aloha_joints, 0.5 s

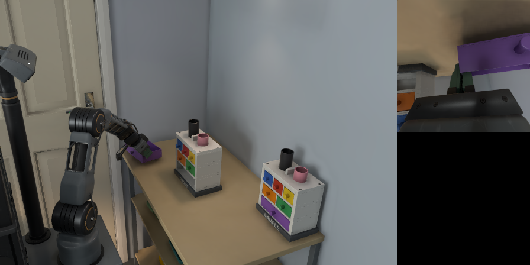R joints -51 22 102 -45 35 74, 454 370 60, 59 10 -80, -17 99 0, 2. Torso joints 310. Base. Camera -61 -1053 870, 44 79 -42, 88 -47 2
[-0.893, 0.388, 1.783, -0.782, 0.605, 1.298, 0.03, 0.310, 0.000, 0.000, 0.000]

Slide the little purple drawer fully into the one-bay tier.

[-0.857, 0.145, 2.077, -0.843, 0.574, 1.383, 0.04, 0.310, 0.000, 0.000, 0.000]
